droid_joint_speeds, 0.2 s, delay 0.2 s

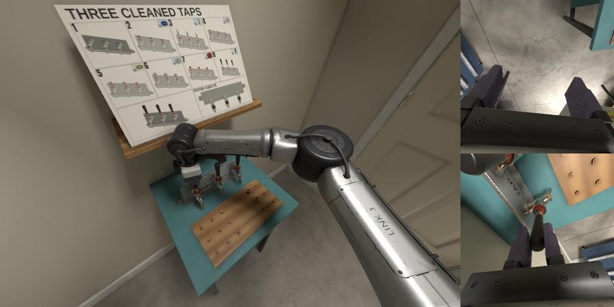R joints 99 14 -99 79 -82 83 -25, 587 -11 992, 6 2 -100, -100 1 -6, 21. L joints -6 122 27 121 127 -89 40, 356 353 1175, 0 0 -100, 0 -100 0, 94. Torso joints 351. Base. Head -19 44. Camera 238 -27 1424, 68 -23 -69, -32 -95 0

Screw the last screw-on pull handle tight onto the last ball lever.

[0.06, 0.00, -0.09, 0.01, 0.07, -0.07, 2.10, 1.00, 0.00, 0.00, 0.00, 0.00, 0.00, 0.00, 0.00, 0.00, -0.001, 0.000, 0.000, 0.00, 0.00, 0.00]
